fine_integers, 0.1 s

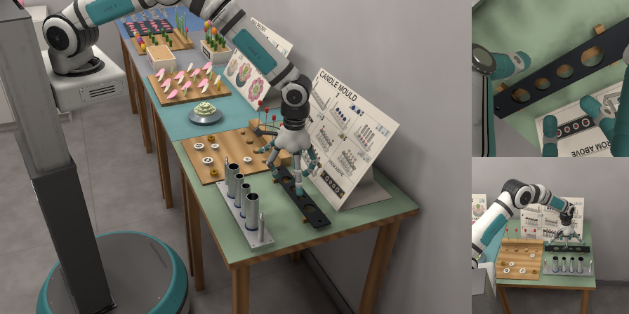R 475 -495 97, 0 0 -100, 99 -15 0, 71, tips 0 -45 146, 110 -36 132, 25 35 146, -26 35 146, -111 -36 131. Camera -177 -1219 799, 45 69 -56, 84 -54 0
47466,-49540,9657,-23819,-20463,13,7127,0,-4486,14625,11035,-3572,13155,2510,3486,14643,-2551,3473,14635,-11053,-3611,13132

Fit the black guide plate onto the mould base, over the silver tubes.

48750,-50383,8045,-24380,-19848,-3,7342,0,-4422,14615,11328,-3646,12874,2590,3633,14684,-2614,3595,14668,-11285,-3617,12887
